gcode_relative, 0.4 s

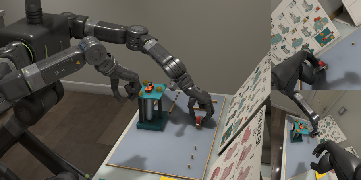R 481 -239 245, 0 0 -100, 65 76 0, 23, tips 15 28 124, 24 65 125, 6 65 125, -10 40 66, -21 39 60. L 680 26 42, 0 0 -100, -100 0 0, 26, tips 15 -26 124, 24 -67 125, 6 -67 125, -10 -40 66, -22 -39 60. Base. Camera 895 -1253 821, -31 84 -45, 94 32 -6

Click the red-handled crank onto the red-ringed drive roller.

T1 G91 G1 X0.0 Y0.0 Z0.0 A0.0 B0.0 C0.0 S22.4
T2 G91 G1 X0.1 Y-0.1 Z-3.5 A0.0 B0.0 C0.0 S12.9
T2 M100 (thumb) 0.1 -3.6 0.0
T2 M100 (index) 0.0 6.9 0.1
T2 M100 (middle) 1.0 6.1 0.0
